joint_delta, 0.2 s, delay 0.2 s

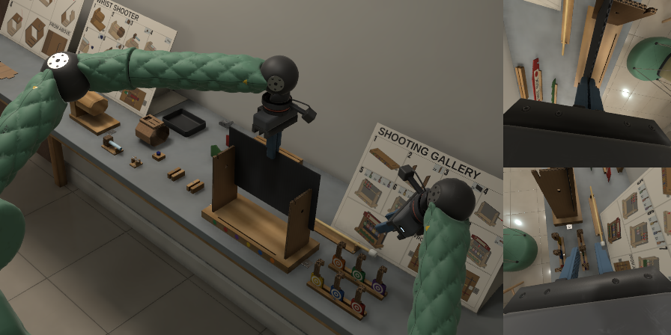R joints 68 53 -35 91 -76 95 -55, 831 -390 209, 18 64 -75, 98 -5 19, 29. L joints 113 16 -95 78 -70 96 -31, 836 -66 240, 0 0 -100, -100 5 0, 2. Torso joints 462. Base. Camera -215 -821 1124, 64 50 -58, 64 -77 4

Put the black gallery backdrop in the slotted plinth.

R500500500500500500500500 L477507491523481476511499 B500500500
